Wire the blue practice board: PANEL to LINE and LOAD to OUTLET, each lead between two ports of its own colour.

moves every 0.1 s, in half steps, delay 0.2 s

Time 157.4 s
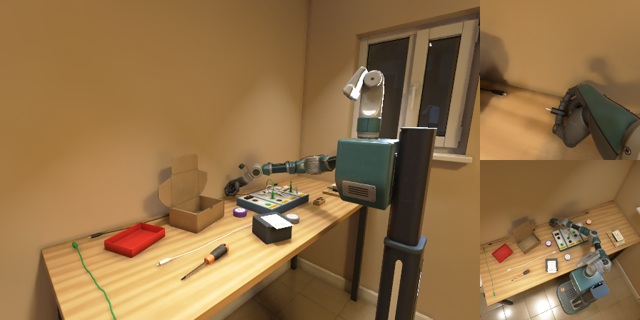C509 R489602578459584463434501575000t518536606i520558608m506544563r490542557l478542551e608553563

R590432523500498500500t501509495i500492495
R593432523500496500500t502511494i501490494e590468530
R593436523500494500500t502512493i502488493e589464525
R593434523500494500500t502514492i503487492
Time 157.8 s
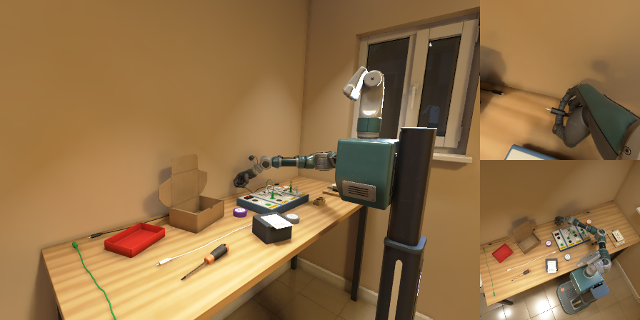C509 R504590583459584463434500575001t518536606i519558608m506545563r490543556l478542551e624548570

R593436523500494500500t502516491i500485491
R593436523500494500500t503518490i499484490
R594436521498492499500i503485490
R594434521498492499500
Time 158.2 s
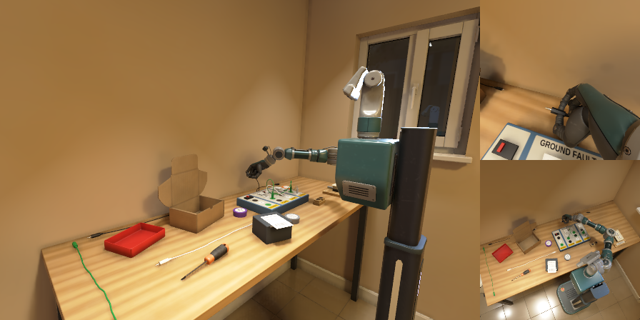C509 R523578588460583462431500573000t517536606i518557607m506545563r490543556l478542551e643541574

R593436520500492500500t503517489
R592436521501492498500
R592434521501492498500
R591432519501492498500
